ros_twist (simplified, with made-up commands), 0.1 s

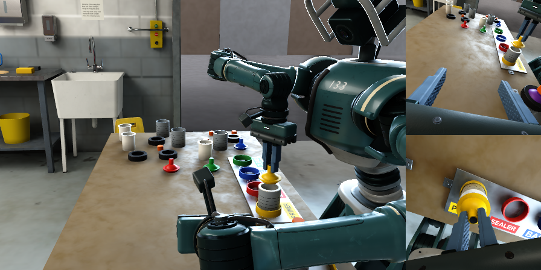R 261 30 137, -1 0 -100, 58 -82 -1, 15. L 448 336 161, -1 -94 -34, -100 1 0, 82. Base. Camera 509 903 490, -8 -95 -29, -100 8 1

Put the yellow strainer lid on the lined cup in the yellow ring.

right_twist: {linear: {x: 0.002, y: 0.000, z: -0.071}, angular: {x: 0.00, y: 0.00, z: 0.00}}
right_gripper: {position: 0.010}
left_twist: {linear: {x: 0.000, y: 0.000, z: 0.000}, angular: {x: 0.00, y: 0.00, z: 0.00}}
left_gripper: {position: 0.082}
cmd_vel: {linear: {x: 0.000, y: 0.000}, angular: {z: 0.00}}
